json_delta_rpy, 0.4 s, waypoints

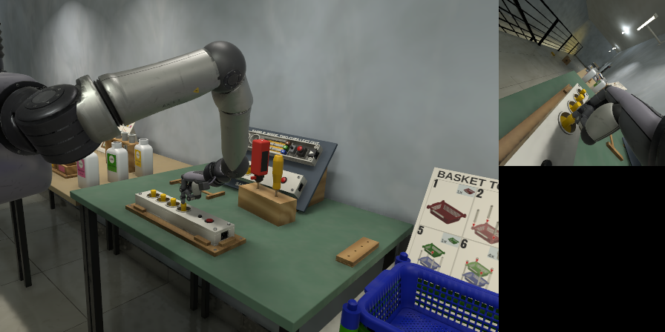R 459 -102 76, -1 36 -93, 19 92 35, 0, tips 18 37 68, 14 41 105, 5 37 63, -8 34 55. Base. Camera -307 -666 433, 87 42 -26, 45 -89 5

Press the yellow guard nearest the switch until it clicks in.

{"arm": {"position": {"x": 0.2, "y": -1.3, "z": -3.2}, "rotation": {"roll": -1.2, "pitch": 0.3, "yaw": -0.5}, "thumb": {"thumb_x": -0.5, "thumb_y": 0.0, "thumb_z": 0.3}, "index": {"index_x": -0.5, "index_y": 0.3, "index_z": 0.5}, "middle": {"middle_x": 0.1, "middle_y": -0.1, "middle_z": 0.6}, "ring": {"ring_x": 0.3, "ring_y": -0.6, "ring_z": 0.2}}}
